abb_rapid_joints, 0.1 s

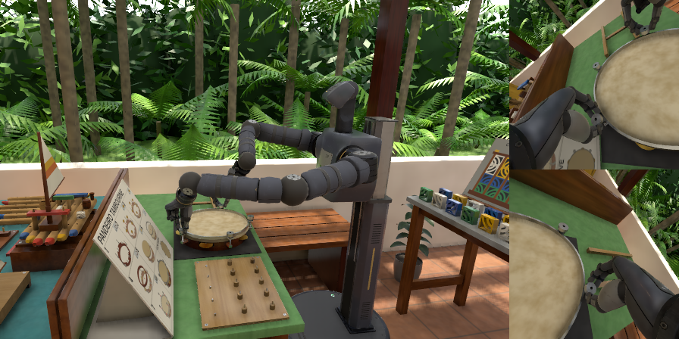R joints 101 13 -107 98 66 -91 120, 546 -28 69, 0 0 -100, 84 -54 0, 16, tips 15 32 124, 24 64 125, 6 62 124, -10 42 56, -22 42 51. L joints 83 30 -80 48 110 -67 -54, 696 199 70, 0 0 -100, -41 91 0, 17, tips 14 -31 124, 23 -63 125, 6 -63 125, -10 -43 56, -22 -42 51. Torso joints 601. Base. Camera 652 1300 581, -17 -95 -26, -99 17 4
T_ROB_R: MoveAbsJ [100.5,12.7,-107.2,98.1,65.6,-91.5,119.9], vmax, fine, tool0;
T_ROB_R: g_MoveTo 16.4;
T_ROB_R: Set_thumb [14.8,31.5,123.9];
T_ROB_R: Set_index [23.9,63.7,124.8];
T_ROB_R: Set_middle [6.3,62.1,124.2];
T_ROB_R: Set_ring [-10.0,42.4,56.0];
T_ROB_R: Set_little [-21.9,42.0,50.6];
T_ROB_L: MoveAbsJ [83.3,30.0,-79.8,47.7,110.4,-67.5,-54.5], vmax, fine, tool0;
T_ROB_L: g_MoveTo 17.3;
T_ROB_L: Set_thumb [14.4,-30.7,124.1];
T_ROB_L: Set_index [23.3,-63.0,125.1];
T_ROB_L: Set_middle [6.0,-63.1,124.9];
T_ROB_L: Set_ring [-10.0,-43.3,55.7];
T_ROB_L: Set_little [-21.9,-41.8,50.9];
Set_torso [601.3];
Set_base [0.0,0.0,0.0];

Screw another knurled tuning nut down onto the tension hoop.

T_ROB_R: MoveAbsJ [100.6,12.7,-107.0,98.2,65.6,-91.6,119.9], vmax, fine, tool0;
T_ROB_R: g_MoveTo 1.7;
T_ROB_R: Set_thumb [16.8,42.5,120.9];
T_ROB_R: Set_index [22.9,57.7,122.8];
T_ROB_R: Set_middle [6.3,59.1,123.2];
T_ROB_R: Set_ring [-10.5,41.9,56.6];
T_ROB_R: Set_little [-21.6,42.0,50.5];
T_ROB_L: MoveAbsJ [83.4,30.2,-79.8,48.1,110.4,-67.5,-54.3], vmax, fine, tool0;
T_ROB_L: g_MoveTo 2.2;
T_ROB_L: Set_thumb [15.4,-39.8,122.1];
T_ROB_L: Set_index [23.3,-60.1,124.1];
T_ROB_L: Set_middle [6.0,-59.1,123.9];
T_ROB_L: Set_ring [-10.2,-43.6,55.5];
T_ROB_L: Set_little [-21.2,-41.0,51.2];
